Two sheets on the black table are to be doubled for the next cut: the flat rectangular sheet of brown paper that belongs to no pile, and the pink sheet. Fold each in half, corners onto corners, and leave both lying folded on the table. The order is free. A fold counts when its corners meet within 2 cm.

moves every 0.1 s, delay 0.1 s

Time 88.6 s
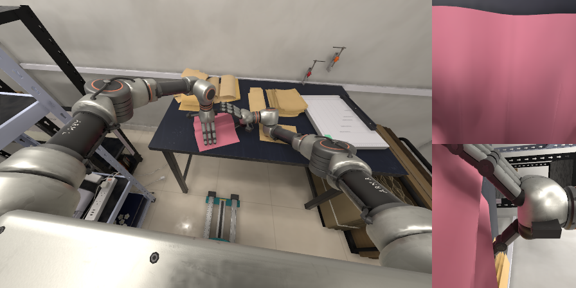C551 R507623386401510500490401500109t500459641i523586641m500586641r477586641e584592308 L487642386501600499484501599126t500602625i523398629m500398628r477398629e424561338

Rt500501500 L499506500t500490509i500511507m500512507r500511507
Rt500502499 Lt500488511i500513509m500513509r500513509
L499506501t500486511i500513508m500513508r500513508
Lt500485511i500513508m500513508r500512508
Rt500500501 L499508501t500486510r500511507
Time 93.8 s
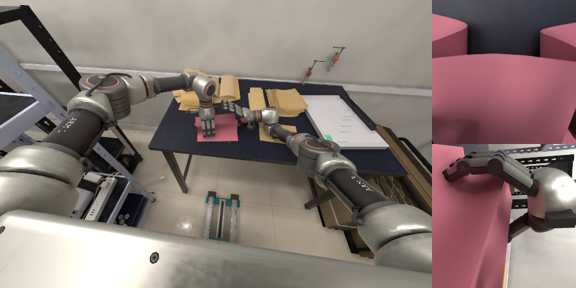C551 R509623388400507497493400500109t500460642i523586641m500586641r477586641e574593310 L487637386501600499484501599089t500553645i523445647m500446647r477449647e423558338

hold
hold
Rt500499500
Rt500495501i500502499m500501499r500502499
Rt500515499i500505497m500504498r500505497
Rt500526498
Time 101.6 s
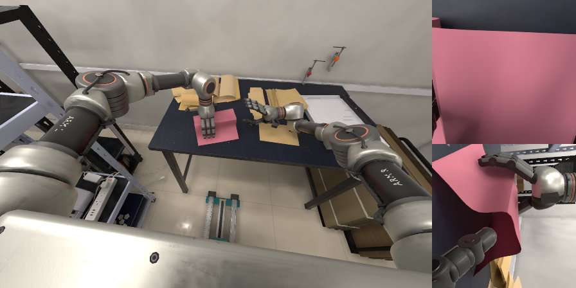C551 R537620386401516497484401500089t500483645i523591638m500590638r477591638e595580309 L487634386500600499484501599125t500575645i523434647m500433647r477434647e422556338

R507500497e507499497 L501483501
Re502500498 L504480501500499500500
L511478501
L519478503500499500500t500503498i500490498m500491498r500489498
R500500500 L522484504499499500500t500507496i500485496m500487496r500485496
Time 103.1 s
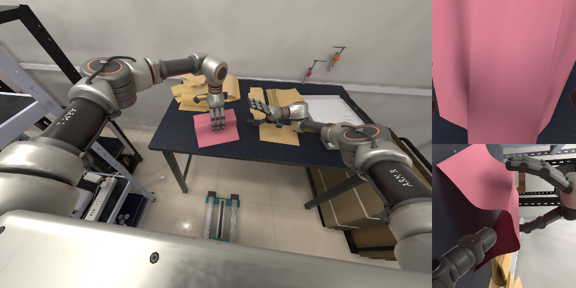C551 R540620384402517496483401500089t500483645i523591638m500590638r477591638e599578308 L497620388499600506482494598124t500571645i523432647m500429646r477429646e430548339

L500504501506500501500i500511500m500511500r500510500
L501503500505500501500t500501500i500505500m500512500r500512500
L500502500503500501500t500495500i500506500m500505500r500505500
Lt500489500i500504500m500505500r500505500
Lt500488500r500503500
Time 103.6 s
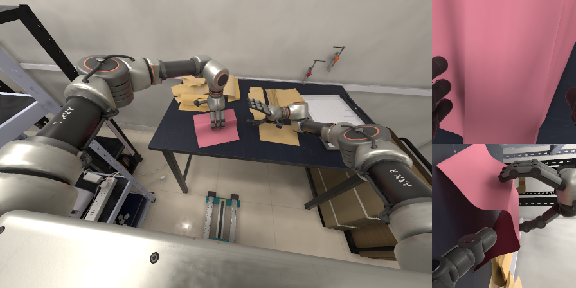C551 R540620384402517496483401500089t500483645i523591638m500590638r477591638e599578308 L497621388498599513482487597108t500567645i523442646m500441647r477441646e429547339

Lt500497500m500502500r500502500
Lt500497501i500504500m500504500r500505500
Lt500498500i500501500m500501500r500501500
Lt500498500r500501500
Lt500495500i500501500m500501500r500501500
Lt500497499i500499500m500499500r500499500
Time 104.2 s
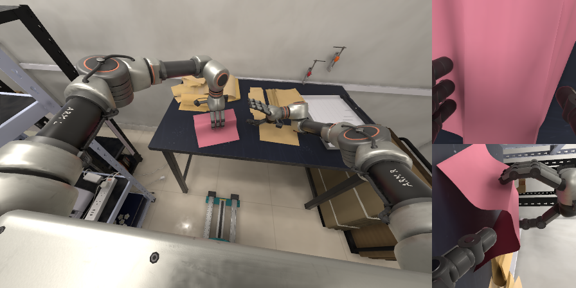C551 R540620384402517496483401500089t500483645i523591638m500590638r477591638e599578308 L497621388498599513482487597097t500560646i523445646m500445647r477445646e429547339

hold
Lt500498499i500503500m500503500r500503500
Lt500493500i500509500m500509500r500510500
L500501499500501500500t500489500i500512500m500512500r500512500
Lt500489500i500512500m500512500r500512500
Lt500492500i500505500m500505500r500505500
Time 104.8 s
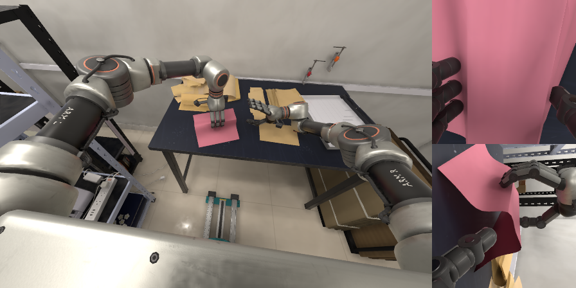C551 R540620384402517496483401500089t500483645i523591638m500590638r477591638e599578308 L497622388498599513483487598077t500550645i523455646m500455647r477455646e429547339

Lt500494500i500505500m500505500r500505500
Lt500497500i500501500m500501500r500501500
Lt500500501i500504500m500503500r500504500
Lt500495500i500506500m500506500r500506500
Lt500492500i500508500m500507500r500508500
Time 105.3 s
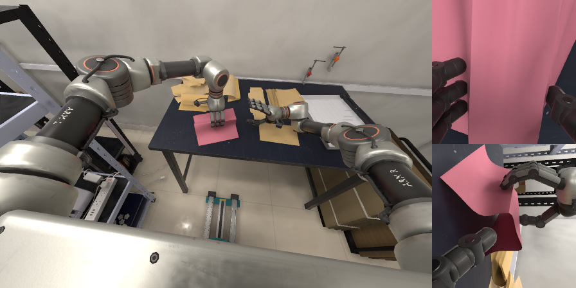C551 R540620384402517496483401500089t500483645i523591638m500590639r477591638e599578308 L497622388498599513483487598073t500549645i523457647m500458647r477457646e429547339

Lm500507500
Lt500491500i500506500m500506500r500506500
Lt500491499i500506499m500506499r500507499
Lt500493499
Lt500495500i500504500r500505500
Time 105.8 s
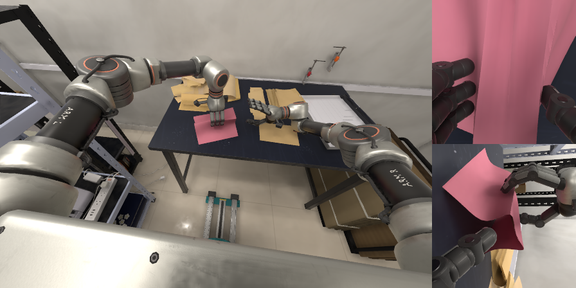C551 R540620384402517496483401500089t500483645i523591638m500590638r477591638e599578308 L497622388498599513483487598057t500541645i523465646m500467646r477465646e429547339

Lt500497500i500503500m500503500r500504500
Lt500499500i500502500m500501500r500503500
Lt500507501i500491501m500491502r500493501
L501500501t500519501i500478501m500475502r500478501
Lt500522500i500470500m500473500r500475500
Lt500519499i500475498m500474498r500475498
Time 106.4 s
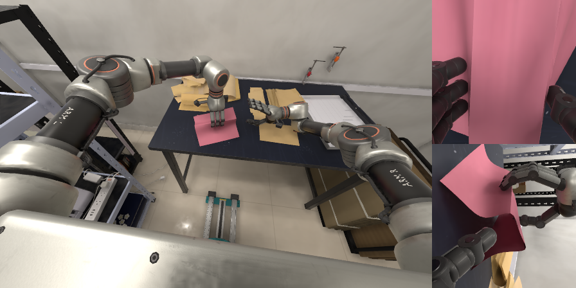C551 R540620384402517496483401500089t500483645i523591638m500590639r477591638e599578308 L498621388498599513483487598082t500553646i523452648m500453649r477452648e429547339

Lt500514498i500486498m500485498r500485498
Lt500508499i500495499m500493499r500493499
hold
Lt500501500
Lt500499500
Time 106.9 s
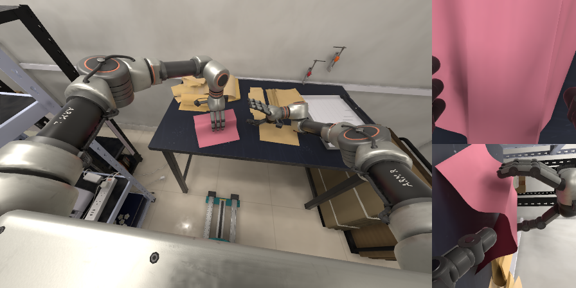C551 R540620384402517496483401500089t500483645i523591638m500590638r477591638e599578308 L498622388498599513483487598117t500569645i523433646m500434647r477434646e429548339

Lt500499500
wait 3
Rt500497500i500492505m500492504r500492505
Ri500487507m500490505r500487507
Ri500484508m500486507r500484508
Ri500481508m500482508r500481508
Ri500481507m500484506r500481507
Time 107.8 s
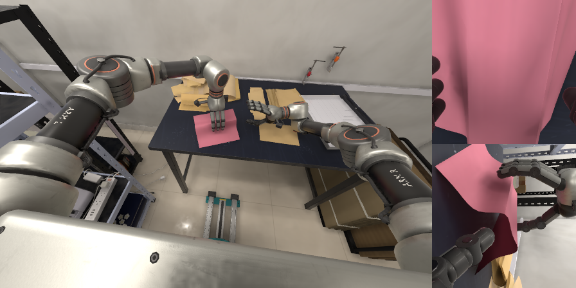C551 R540620384402517496483401500082t500481645i523580644m500581643r477580644e599578308 L498622388498599513483487598116t500568645i523433646m500434647r477434646e429548339

Ri500480506m500488504r500480506
Ri500484503m500492501r500484503
Ri500489502m500493501r500489502
Rt500500499i500492500m500494500r500492500
Rt500500499i500493500m500493500r500493500
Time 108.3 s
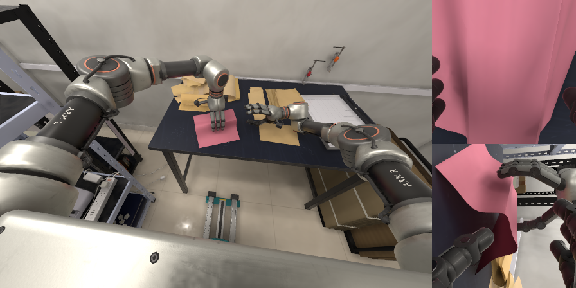C551 R540620384402517496483401500064t500481645i523554652m500562650r477554652e599578308 L498622388498599513483487598116t500568645i523433646m500434647r477434646e429548339

Rt500500499i500494499m500494500r500494499
Rt500500501i500494499m500493499r500494499
R498500501501501500500t500500501i500494499m500493500r500494499
R487502505505502500500i500494498m500494499r500494498
R476504509508503500500i500494498m500494499r500494498
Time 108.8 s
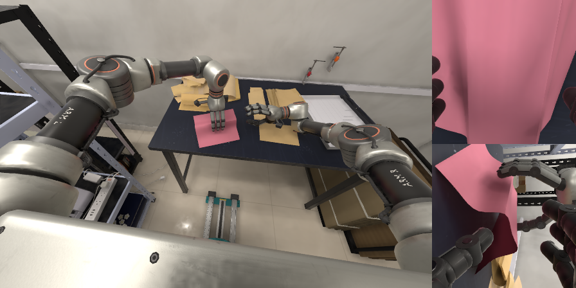C551 R539620385401517497483401498053t500480645i523543651m500551649r477543651e599578308 L498622388498599513483487598116t500568645i523433646m500434647r477434646e429548339

R466505511508503501500i500494498m500494499r500494498
R462504511506502501500i500493498m500494499r500493498
R461503509i500493498m500495499r500493498
R464500506501501500500i500495498m500496499r500495498
R468500503m500498499
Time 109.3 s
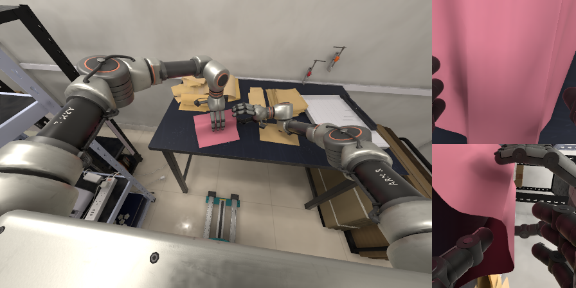C552 R520622390401516502484402488044t500480645i523533648m500542648r477533648e587582311 L498622388498599513483487598116t500568645i523433646m500434647r477434646e429548339

R475500502
R486500501
hold
R500500500
hold
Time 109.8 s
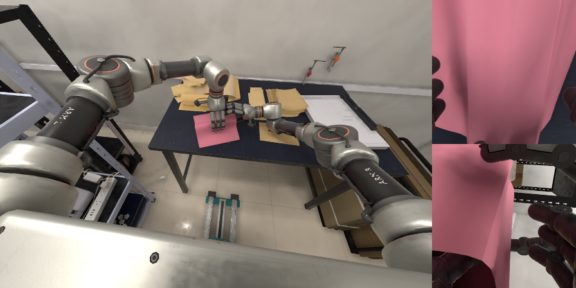C551 R511621391401516502484402488043t500480645i523531647m500541647r477531647e584582312 L498622388498599513483487598116t500568645i523433646m500434647r477434646e429548339

Rt500509500i500492500r500492500
Rt500525491i500488500r500488500
Ri500482495r500482495
Ri500483495r500483495
Ri500483494r500483494
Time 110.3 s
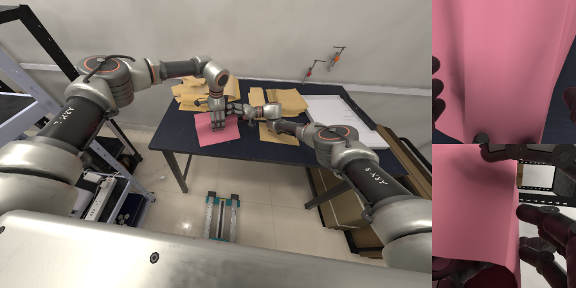C551 R511621391401516502484402488022t500501639i523516644m500541647r477515644e584582312 L498622388498599513483487598116t500568645i523433646m500434647r477434646e429548339

Ri500484493r500484493
Ri500484493r500485493
Ri500485493r500485493
Ri500486493r500485493
Ri500486493
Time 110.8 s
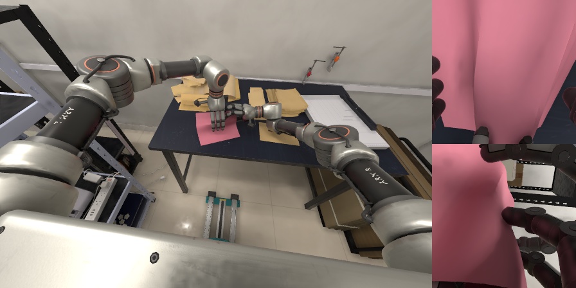C551 R511621391401516502484402488024t500499640i523505641m500541647r477508642e584582312 L498622388498599513483487598116t500568645i523433646m500434647r477434646e429548339

Rr500486493
Rr500486493
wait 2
R500497500 L499497500t500497500i500504500m500503500r500504500
R500494500 L499494500499500500500t500492500i500506500m500508500r500506500
R500493500 L499492500498500500500t500495500i500506500m500505500r500506500
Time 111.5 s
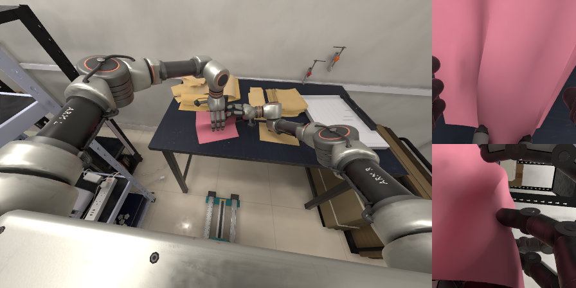C552 R511621391401516502484402488026t500498640i523502639m500541647r477505641e585582312 L498621388498599513483487598115t500567645i523434646m500435647r477434646e429547339

R500492500 L499492501498500500500i500506500m500505500r500506500
R500492500 L499493501498499500500t500499500i500505500m500504500r500505500
R501492500 L499493500498500500500
R500493500 L499492500498500499500t500497500
R500493500 L499493500498500499500t500496500
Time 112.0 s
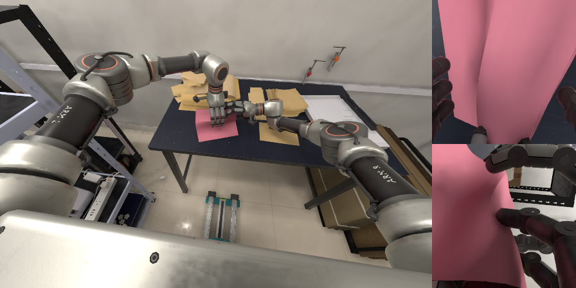C551 R511616391401516502484402488026t500498640i523502639m500541647r477505641e588578312 L497616388498600509482491598101t500561645i523443646m500443647r477443646e429546338

R500495500 L499496500t500498500i500502500m500502500r500502500
Lt500493501i500505501m500505501r500505501
Lt500499500i500501500m500501500r500501500
Li500499500m500499500r500499500
Lt500500499i500502500m500501500r500502500
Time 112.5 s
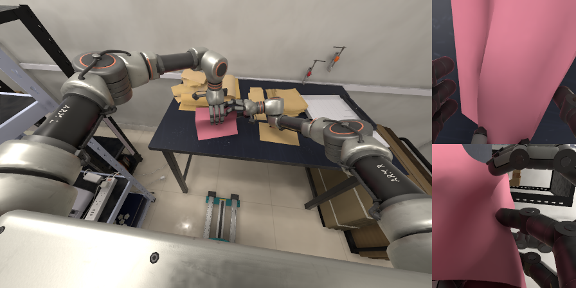C551 R511615391401516502484402488026t500498640i523502639m500541647r477505641e589577312 L497615388499600507482493598094t500557645i523445647m500445647r477445647e429545338

L501502502502505501500t500496500i500503500m500503500r500503500
L502503504504510501500t500492500i500505500m500504500r500505500
L503503504505511500500t500498500i500502500m500501500r500502500
L502503504505511500500t500494500i500504500m500503500r500504500
L501502502503507500500t500486500i500508500m500508500r500508500
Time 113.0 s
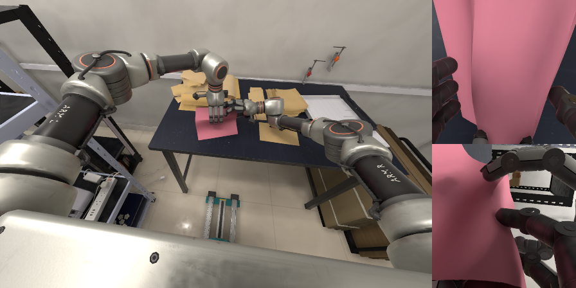C551 R511615391401516502484402488026t500498640i523502639m500541647r477505641e589577312 L498616390500599514498486599087t500553645i523449646m500448647r477449646e428545338

Lt500501500i500501500m500501500r500501500
Li500497500m500498500r500497500
L500500500
hold
Lt500497500i500503500m500502500r500503500
Lt500490500i500510500m500508500r500510500
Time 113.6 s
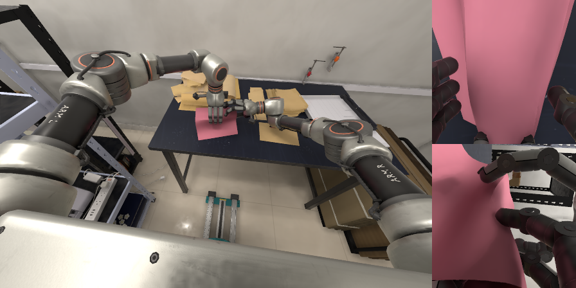C551 R511615391401516502484402488026t500498640i523502639m500541647r477505641e589577312 L498616390500599515500485599086t500553645i523449647m500449647r477449647e428545338

R500499500 Lt500487500i500512500m500511500r500512500
R500498500 L500499500t500499500i500500501m500499500r500500501
R500497500 Lt500494500i500503500m500502500r500502500
R500497500 L500499500t500480497i500510499m500509499r500508499
R500497500 L500499501t500467493i500518498m500517498r500517498
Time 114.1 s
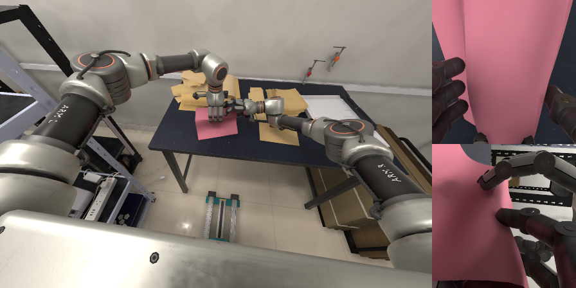C551 R511614391401516502484402488026t500497640i523502639m500541647r477505641e589577312 L498616390500599515500485599074t500546645i523455647m500454647r477456647e428545338

R500497501 L500498501t500465490i500521497m500520497r500518497
R500498500 Lt500472491i500521497m500521497r500519497
R499499499 L501498501t500485496i500517498m500517498r500516498
L501498501t500494500i500513499m500513499r500512499
L501498501501500500500t500499501i500509499m500509499r500508499
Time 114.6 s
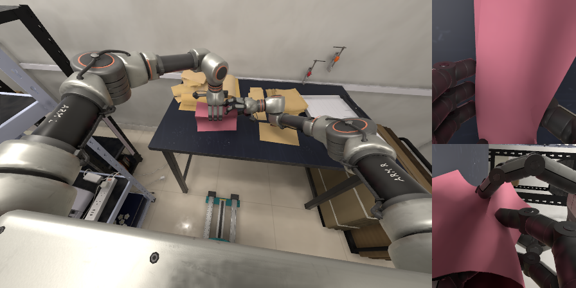C551 R511612391401516503484402488027t500497641i523501639m500541647r477504641e590576312 L498616390500599515500485599038t500522641i523468646m500466646r477469646e428545338

Lt500500501i500507499m500507499r500507499
L500499501t500501501i500506499r500505499
Lt500502502i500505500m500505500r500504500
Lt500502502i500504500
hold
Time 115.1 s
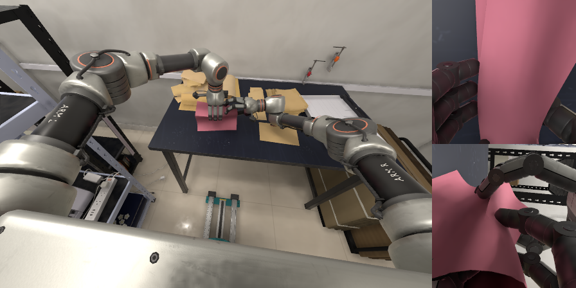C551 R511612392401516503484402488027t500497641i523501639m500541647r477504640e590576312 L498615390500599515501485599041t500527643i523470647m500468647r477470646e428545338

Lt500501500
R498502498
L500500500500500500500
hold
hold
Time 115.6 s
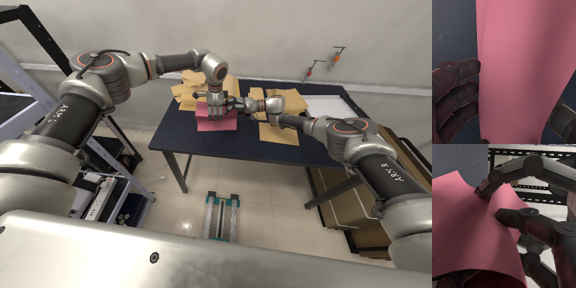C551 R511612392401516503484402488027t500497641i523501639m500541647r477504640e590576312 L497616390500599515501485599044t500530644i523471647m500468647r477471647e428545338

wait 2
Lt500502501i500499500m500500499r500499500
Lt500513502i500489501m500490501r500489501
Lt500523501i500478500m500480500r500478500
Lt500523499i500477499m500479499r500477499
Lt500521498m500485499
Lt500515498r500492499
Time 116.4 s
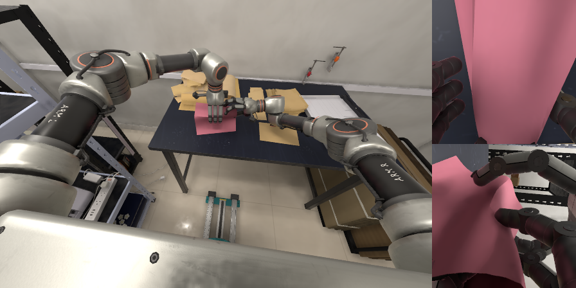C551 R511612391401516502484402488026t500497641i523501639m500541647r477504640e590576312 L498615390500599515500485599083t500551646i523450647m500450647r477450647e428545338

Lt500508499
Lt500501500i500499500
Lt500497500
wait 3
L500499500
L501498501501500500500
L501498501502500500500
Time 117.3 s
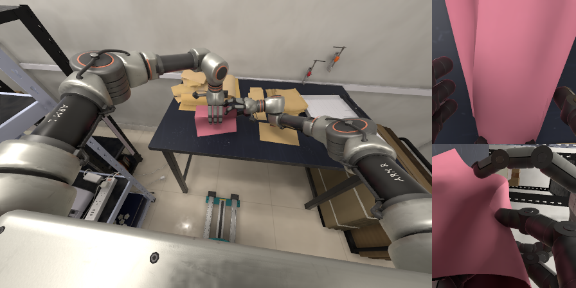C551 R511612391401516502484402488026t500497641i523501639m500541647r477503640e590576312 L498615390500599515500485599094t500557644i523445647m500445647r477446646e428545338

L501498500503500500500
L501498500
L500498501502500500500
L501498501502500500500
L501498500502500500500
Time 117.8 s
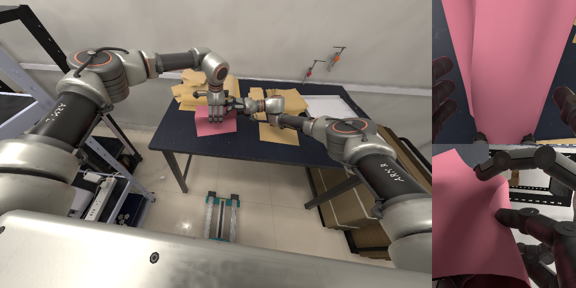C551 R511612391401516502484402488026t500497641i523501639m500541647r477503640e590576312 L498614391500598520500480598094t500557644i523445647m500445647r477446646e427543338

hold
hold
hold
L505500500501502499500
L510500500502503499500
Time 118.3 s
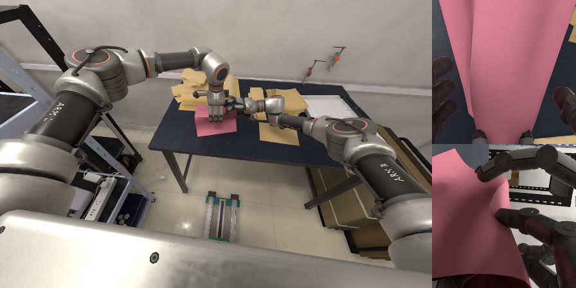C551 R511612391401516502484402488026t500497641i523501639m500541647r477503640e590576312 L498614391500598521501479598094t500557644i523445647m500445647r477446646e427543338

L512499501502504500500
L511499501502504500500
hold
L502500500501501500500
hold
